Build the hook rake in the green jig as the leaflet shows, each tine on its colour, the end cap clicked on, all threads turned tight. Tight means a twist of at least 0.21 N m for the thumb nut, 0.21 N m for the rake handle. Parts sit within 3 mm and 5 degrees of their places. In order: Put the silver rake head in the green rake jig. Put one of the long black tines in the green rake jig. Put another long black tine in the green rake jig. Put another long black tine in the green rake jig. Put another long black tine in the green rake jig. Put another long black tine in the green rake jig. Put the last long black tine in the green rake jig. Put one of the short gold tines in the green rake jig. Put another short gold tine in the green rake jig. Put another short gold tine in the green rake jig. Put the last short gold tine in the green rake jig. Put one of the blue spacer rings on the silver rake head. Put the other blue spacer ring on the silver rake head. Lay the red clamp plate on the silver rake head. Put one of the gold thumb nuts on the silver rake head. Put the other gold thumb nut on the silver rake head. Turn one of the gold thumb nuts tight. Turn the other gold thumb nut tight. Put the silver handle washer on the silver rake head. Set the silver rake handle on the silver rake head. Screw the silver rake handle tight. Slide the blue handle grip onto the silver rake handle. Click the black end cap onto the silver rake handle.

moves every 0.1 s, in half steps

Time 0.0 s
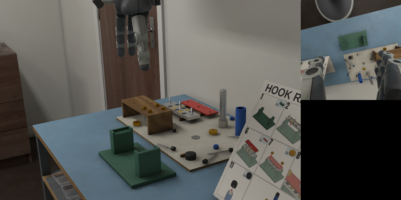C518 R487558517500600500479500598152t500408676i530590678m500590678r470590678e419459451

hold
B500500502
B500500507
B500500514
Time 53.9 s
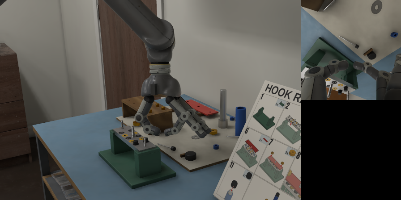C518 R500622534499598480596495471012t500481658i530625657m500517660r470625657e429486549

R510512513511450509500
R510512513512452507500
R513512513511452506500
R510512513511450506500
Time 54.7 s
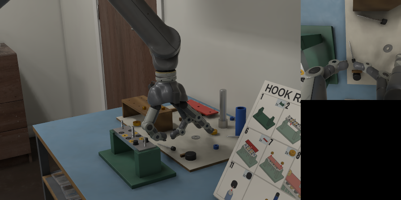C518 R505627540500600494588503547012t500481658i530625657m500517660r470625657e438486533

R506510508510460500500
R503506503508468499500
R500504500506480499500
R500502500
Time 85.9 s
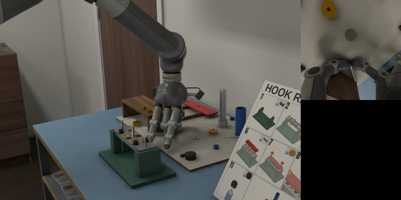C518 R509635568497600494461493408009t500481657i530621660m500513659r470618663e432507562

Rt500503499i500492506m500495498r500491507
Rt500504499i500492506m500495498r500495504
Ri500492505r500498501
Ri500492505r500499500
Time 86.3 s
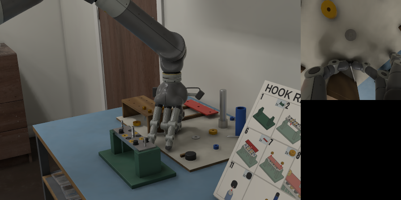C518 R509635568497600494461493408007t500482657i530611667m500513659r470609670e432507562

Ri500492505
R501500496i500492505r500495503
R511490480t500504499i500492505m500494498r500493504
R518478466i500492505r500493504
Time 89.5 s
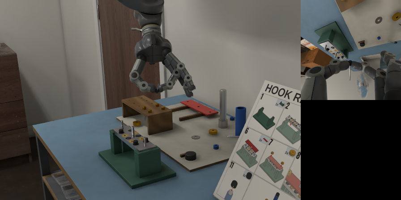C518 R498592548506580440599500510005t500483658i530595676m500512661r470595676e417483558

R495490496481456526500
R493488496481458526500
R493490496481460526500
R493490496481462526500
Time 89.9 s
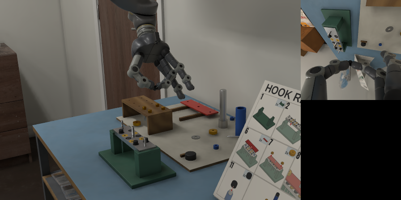C518 R497590547511574433591520537005t500483658i530595676m500512661r470595676e415483559

R497494497489476517500
R498498499
hold
hold
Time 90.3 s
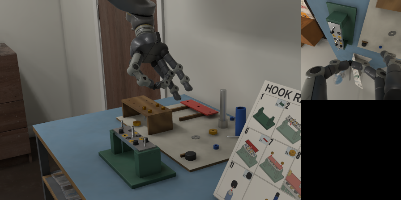C518 R497589547513571431585528545005t500483658i530595676m500512661r470595676e415483560

R497494497490484512500
R495490496481466526500
R493490496479460529500
R493488496479460529500
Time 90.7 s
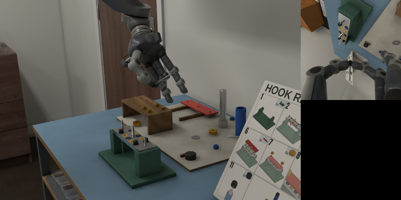C518 R496587546518565426564549559005t500483658i530595676m500512661r470595676e413483561

R493488496477462531500
R495488496476464532500
R495490496475464531500
R494490495475464531500
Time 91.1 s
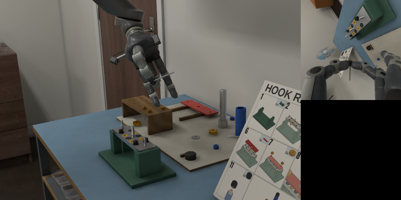C518 R495584545525556421532572562005t500483658i530595676m500512661r470595676e411482562

R493488496475464531500
R494488495473466532500
R494490495473468532500
R494490495473468532500
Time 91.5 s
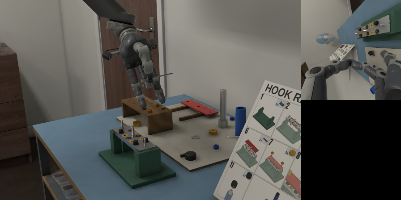C518 R493582544532549419501586552005t500483658i530595676m500512661r470595676e408481564

R494490495472468534500
R492490494471470533500
R492490494469472531500
R492492494468472533500
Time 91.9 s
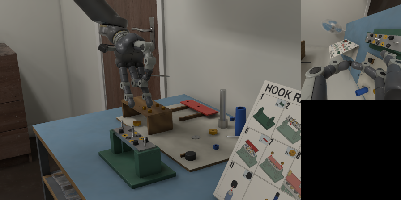C518 R492579543541539417464590524005t500483658i530595676m500512661r470595676e405481565

R493492496469472534500
R493492496468474533500
R492492494466474532500
R494492495466476532500
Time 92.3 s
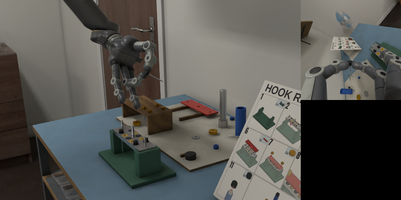C518 R491577542549530418439579492005t500483658i530595676m500512661r470595676e402481567

R494492495465476533500
R492494494465476533500
R492494494463478532500
R492496494463480532500
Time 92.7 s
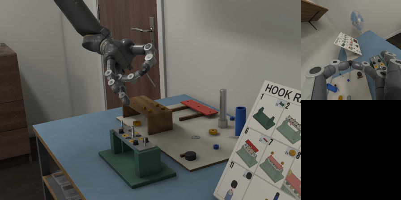C518 R489575540556522420427558465005t500483658i530595676m500512661r470595676e398481568

R494500495463480532500e494504508
R497502495462480531500
R497506495460482529500
R496510499462484528500
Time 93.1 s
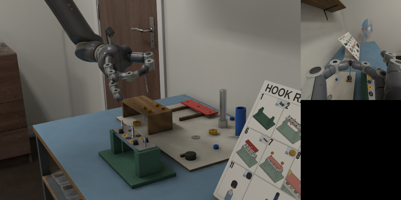C518 R488576539564513424424521439005t500483658i530595676m500512660r470595676e397482571

R496516499471486523500
R500528497479490516500
R500556497488496508500
R502580501
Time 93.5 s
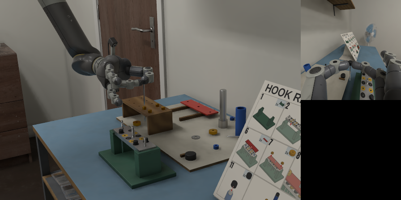C518 R488585539567509427426504433005t500483658i530595676m500512661r470595676e397489576

R500576500
R498558499
R498530499
hold
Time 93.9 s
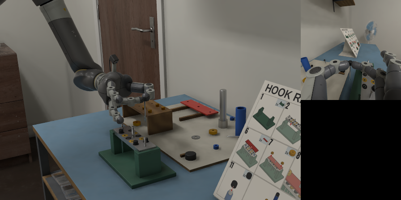C518 R488596539567509427426504433005t500483658i530595676m500512661r470595676e401500581

R500500500
hold
R497500497
R482502490500498503500
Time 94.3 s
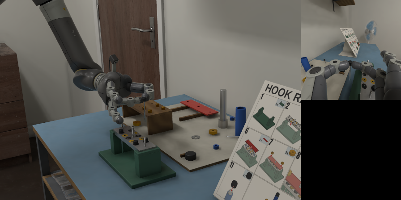C518 R487596539567509427426504433005t500483658i530595676m500512660r470595676e401500581

R467502483497498503500e494488495
R462504480497500503500
R467506481497502503500
R471508484
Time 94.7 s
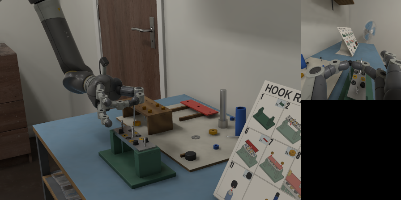C518 R481597535568510427427501432005t500483658i530595676m500512660r470595676e399498581

R477512487499500502500
R489512491499500502500
R499510494
R504510495
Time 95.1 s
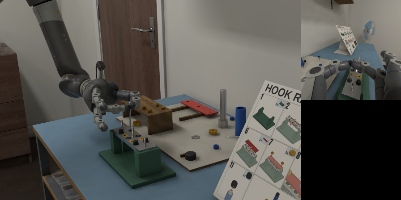C518 R478599533568510427427500432005t500483658i530595676m500512660r470595676e399499582

R503510497
R501506498
R501504498
hold
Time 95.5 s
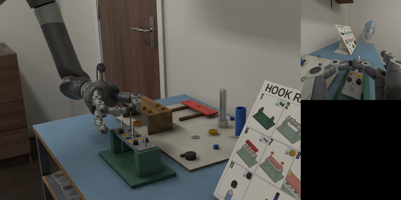C518 R478601533567510427426500432005t500483658i530595676m500512660r470595676e400500582

hold
hold
R497508500508500506500
R497514500513500513500
R500512500516500516500
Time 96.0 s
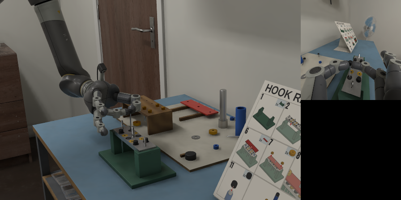C518 R478603533567516427426500432005t500483658i530595676m500512660r470595676e401497580

R500510503519500518500
R499508502519500518500
R498508499520500516500
R500508500520500516500
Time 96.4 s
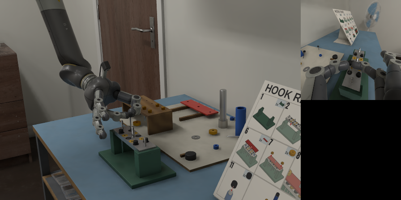C518 R478605533564534431426501432005t500483658i530595676m500512661r470595676e404488571

R501508498519500518500
R500510500520500519500
R500508500520500519500
R500508500519500518500
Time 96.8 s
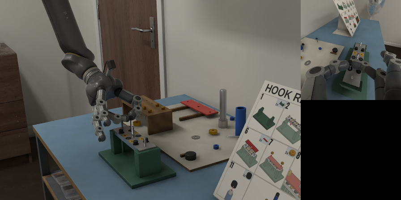C518 R478608533558552437426500432005t500483658i530595676m500512661r470595676e407479561

R502510501517500517500
R501516498514500514500
R501522498511500509500
R500516500506500505500
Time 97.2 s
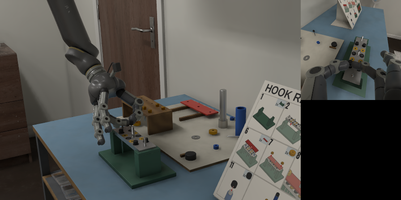C518 R478612533552564443426500432005t500483658i530595676m500512661r470595676e410475555

hold
hold
hold
Rt500503498m500494496r500499500
Rt500501499m500498499r500499500
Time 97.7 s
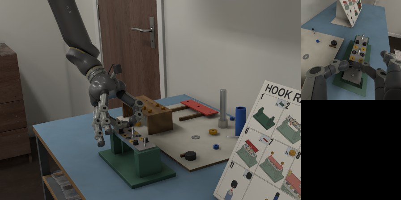C518 R478612533551565444426500432005t500483658i530595676m500512661r470595676e410475555

Rt500499500m500501500r500501500
Rt500498500m500503500r500501500
Rt500496500m500504500
Rt500495500i500502499m500506500r500501499
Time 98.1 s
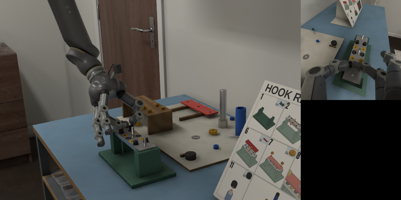C518 R478612533551565444426500432007t500482658i530595676m500513661r470596676e410475555

Rt500495500i500514493m500507500r500515492
Rt500497500i500517491r500520488
Ri500520488r500520487
Ri500517488m500501499r500513490
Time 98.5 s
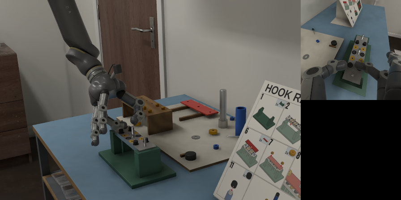C518 R478612533551565444426500432019t500478658i530608669m500520661r470610668e410475555

R500496500i500513490r500511492
R500476500
R500456500501502498500i500504496r500505496
R501462498508516491500
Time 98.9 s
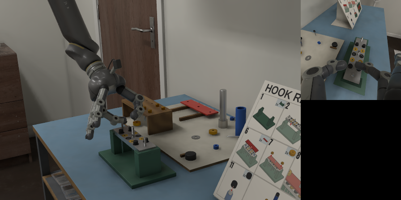C518 R478607533551565444426501433020t500477658i530623658m500520660r470623658e408472552

R503478500514530483500i500502499
R504486501518538478500
R504486501519538477500
R503492500513524485500
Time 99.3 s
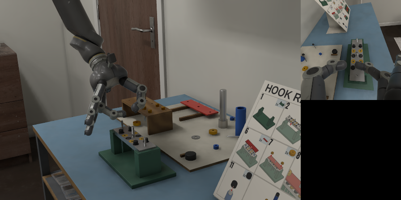C518 R478603533546565440413521455020t500477658i530625656m500520660r470624657e408470550

hold
R500500500
hold
R500498500501502498500t500504500m500496500
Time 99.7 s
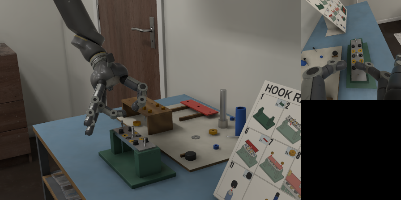C518 R478603533546565440412524459020t500477658i530625657m500520660r470624657e408470550

R504494501509518489500t500504499i500498501m500494498r500499501
R510490500515534479500t500503500i500499500m500497500r500501499
R511488499517542476500t500504498i500498502m500494497r500498501
R513488500519542474500t500509496i500495504m500488494r500494505
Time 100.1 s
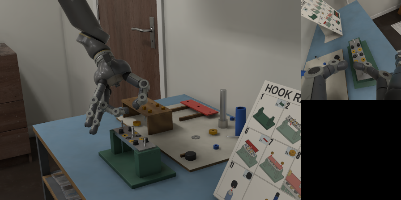C518 R480601533541565436410539482012t500481658i530624658m500516659r470624658e408471550

R513490500518542471500t500501500i500501500m500498500r500501500
R514492501517542473500i500502498m500504503
R517494501517542473500r500504497
R518496500517540473500
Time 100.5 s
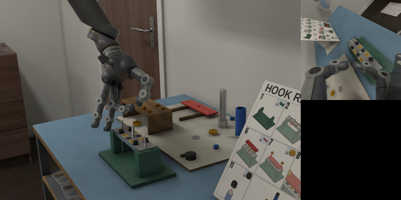C518 R482599534535566434418556512007t500483657i530624658m500513659r470623658e410472551

R517496498517540473500m500502501
R517496501517542473500
R519498502516542471500
R518500500516542471500
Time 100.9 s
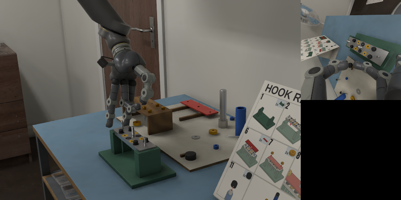C518 R487598534527568432445569547011t500482657i530625657m500516660r470625657e413474551

R518500500516542471500
R520498498514542473500
R518500500514542473500
R520502501516542471500
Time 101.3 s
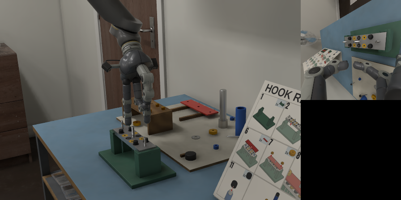C518 R491599533520571433480570568011t500482657i530625657m500516660r470625657e416477552

R520502501514542473500
R520502498514542473500
R520502498513542472500
R518502500513542472500
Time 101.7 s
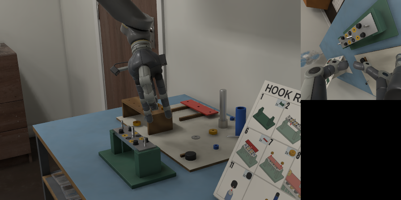C518 R495599533514575435519563576011t500482657i530625657m500516660r470625657e419479552

R518502500513542472500
R521504499513542475500
R521504499513544475500
R520504498513544472500
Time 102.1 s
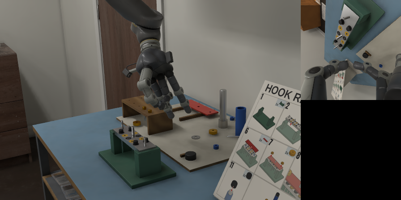C518 R499600534508578438556548568011t500482657i530625657m500516660r470625657e422482552

R518504500512544473500e515506491
R518504500513542475500
R520506498513544475500
R518504500512542476500
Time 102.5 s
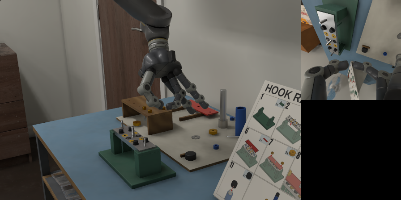C518 R503601533505583444584528547011t500482657i530625657m500516660r470625657e425484550

R511502499507524485500
hold
hold
R499500502500500500500
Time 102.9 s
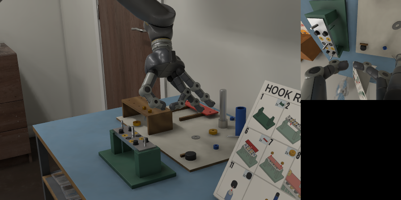C518 R505602533504584446590520538011t500482657i530625657m500516660r470625657e426484550

hold
R502500501501502498500
R508502499506520489500
R517504498509538479500
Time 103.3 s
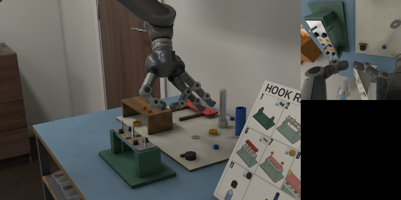C518 R506602534504585447593516532011t500482657i530625657m500516660r470625657e426485550

R520506498511544478500
R518506500512546476500
R517504498513546477500
R520504498513546477500
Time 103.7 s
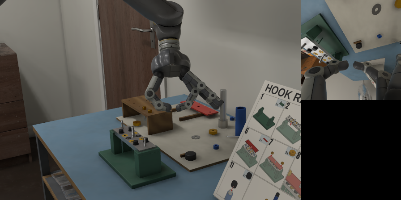C518 R510603534501589454600498498011t500482657i530625657m500516660r470625657e429486549

R520506498513546477500
R518508500513546477500
R518506500512546479500
R520506498514546480500
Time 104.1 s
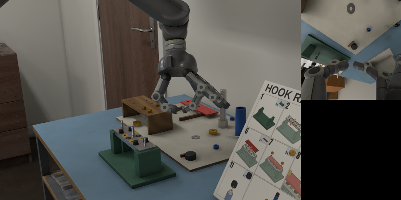C518 R513605534501592461593484466011t500482657i530625657m500516660r470625657e430488548

R520506498514546480500
R518506497515548481500
R517506498515548481500
R518508497515548481500
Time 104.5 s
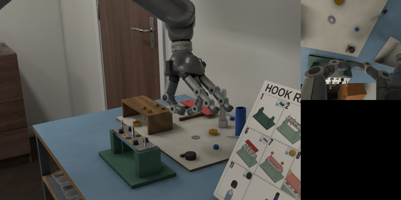C518 R518606533502595470571477433011t500482657i530625657m500516660r470625657e432489547

R518508500517546483500
R518506500516548484500
R518506497517548486500
R517508498517548486500
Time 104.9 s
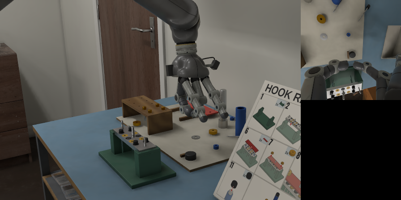C518 R522608534505598481534481408011t500482657i530625657m500516660r470625657e434489545

R518508497519548487500
R517508498519548490500
R520508498519546490500
R521510499518542491500
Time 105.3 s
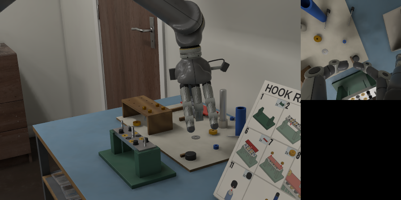C518 R527610533509599492496493400011t500482657i530625657m500516660r470625657e436490543

R537518499514532493500
R556526502509520495500
R574538501
R587546501
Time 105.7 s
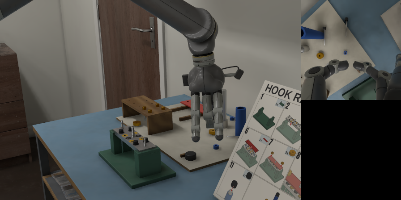C518 R536614533511599498479500402011t500482657i530625657m500516660r470625657e444500541

R590550501
R582548500
R567542501500500497500
R550536499
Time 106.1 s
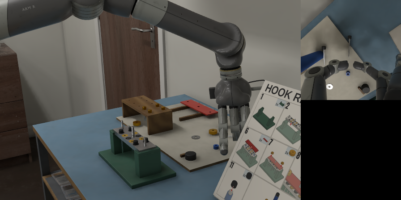C518 R556626534511599497478499402011t500482657i530625657m500516660r470625657e455524534

R530524501
hold
hold
hold
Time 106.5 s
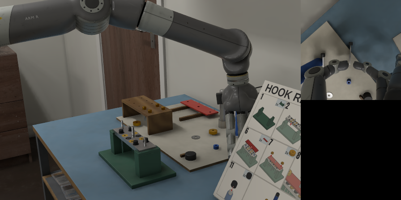C518 R560629534512599497478500402011t500482657i530625657m500516660r470625657e457531532

R500516503
R499532504
R497534503500502500500
R499524502
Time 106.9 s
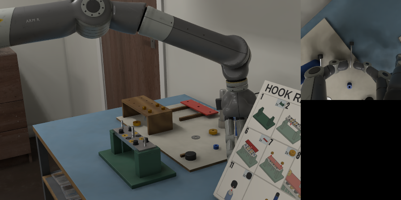C518 R559634534512599497478500402011t500482657i530625657m500516660r470625657e458534532

hold
R498504499
hold
R500502500
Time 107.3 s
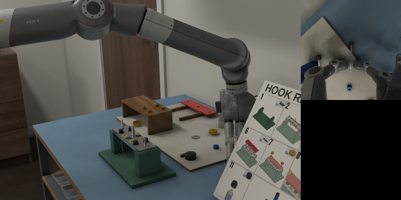C518 R559636534512599497478500403011t500482657i530625657m500516660r470625657e458535532

Rt500499501
Rm500501501
Rt500504501m500497501
Rm500496500
Rt500505500m500495500
Rt500504500m500495500
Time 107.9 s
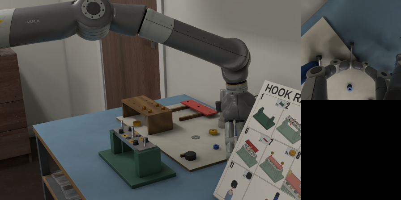C518 R559635534512599497478500403005t500485658i530625657m500513660r470625657e458535532

Rt500504500m500495500
Rm500495500
Rt500503500
Rt500499500m500499500
